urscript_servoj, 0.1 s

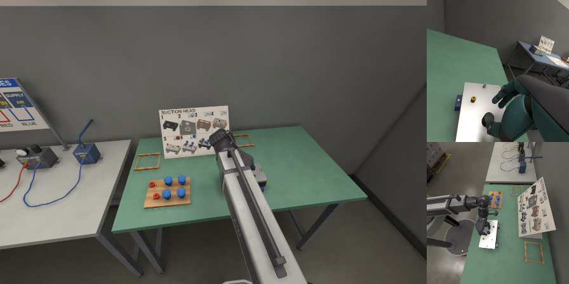R joints -9 96 67 -38 -106 124, 592 -43 986, 22 -11 -97, -47 -88 -1, 31, tips 15 25 122, 24 70 123, 6 70 123, -9 31 79, -18 32 70. Torso joints 622. Base. Camera 39 163 1612, 77 -7 -63, -9 -100 0
servoj([-0.1553, 1.6705, 0.067, -0.6711, -1.8502, 2.1706])
rq_move(171)
set_thumb([0.015, 0.025, 0.122])
set_index([0.024, 0.070, 0.123])
set_middle([0.006, 0.070, 0.123])
set_ring([-0.009, 0.031, 0.079])
set_little([-0.018, 0.032, 0.070])
set_torso([0.622])
set_base([0.000, 0.000, 0.0000])

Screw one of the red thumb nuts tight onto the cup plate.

rq_move(130)
set_thumb([0.015, 0.008, 0.124])
set_index([0.022, 0.089, 0.122])
set_middle([0.005, 0.055, 0.113])
set_ring([-0.009, 0.031, 0.077])
